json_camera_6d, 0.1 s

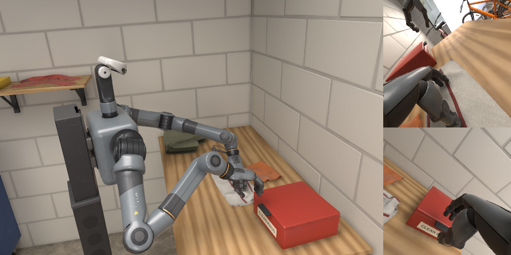R 224 249 1155, 32 87 39, 94 -35 1, 40, tips 17 19 123, 26 75 125, 6 75 125, -15 75 121. L 212 278 1487, 5 94 34, -23 -32 92, 86, tips 17 5 124, 28 -98 125, 6 -98 124, -17 -98 121. Base. Camera 844, -6 -93 -37
{"right": {"position": [0.224, 0.249, 1.155], "rotation": [-0.145, -0.357, 0.923, 0.937, -0.350, 0.012], "gripper": 0.040, "thumb": [0.017, 0.019, 0.123], "index": [0.026, 0.075, 0.125], "middle": [0.006, 0.075, 0.125], "ring": [-0.015, 0.075, 0.121]}, "left": {"position": [0.212, 0.278, 1.487], "rotation": [-0.972, 0.125, -0.197, -0.228, -0.321, 0.919], "gripper": 0.086, "thumb": [0.017, 0.005, 0.124], "index": [0.028, -0.098, 0.125], "middle": [0.006, -0.098, 0.124], "ring": [-0.017, -0.098, 0.121]}, "base": [0.000, 0.000, 0.000]}

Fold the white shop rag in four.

{"right": {"position": [0.224, 0.249, 1.155], "rotation": [-0.145, -0.357, 0.923, 0.937, -0.349, 0.012], "gripper": 0.040, "thumb": [0.017, 0.018, 0.123], "index": [0.026, 0.076, 0.125], "middle": [0.006, 0.075, 0.125], "ring": [-0.015, 0.075, 0.121]}, "left": {"position": [0.213, 0.285, 1.490], "rotation": [-0.972, 0.125, -0.197, -0.227, -0.321, 0.919], "gripper": 0.086, "thumb": [0.017, 0.005, 0.124], "index": [0.028, -0.098, 0.125], "middle": [0.006, -0.098, 0.124], "ring": [-0.017, -0.097, 0.121]}, "base": [0.000, 0.000, 0.000]}
